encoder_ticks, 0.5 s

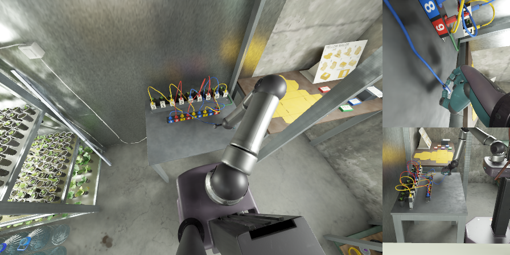R joints 41 68 15 104 30 -46 -69, 477 -305 12, -15 -52 -84, 96 -28 0, 4, tips 18 32 106, 19 56 108, 7 45 63, -10 43 56, -22 42 51. Torso joints 746. Base. Head -12 58. Camera 10 137 857, 52 -11 -85, -21 -98 0
2520,2826,2219,3232,2390,1526,1264,4,18,32,106,19,56,108,7,45,63,-10,43,56,-22,42,51,746,0,0,2048,1907,2708

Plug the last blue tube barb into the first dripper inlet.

2529,2683,2254,3306,2467,1583,1249,0,19,45,100,22,41,99,7,45,64,-10,43,57,-21,42,51,746,0,0,2048,1907,2708
